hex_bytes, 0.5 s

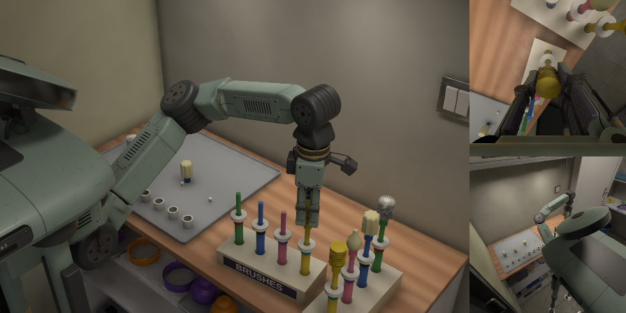R 136 778 925, 0 100 0, -24 0 -97, 29. Base. Camera 993, -1 57 82, 100 2 0

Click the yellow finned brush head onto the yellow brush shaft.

8008008007FA8047FFA26800800800
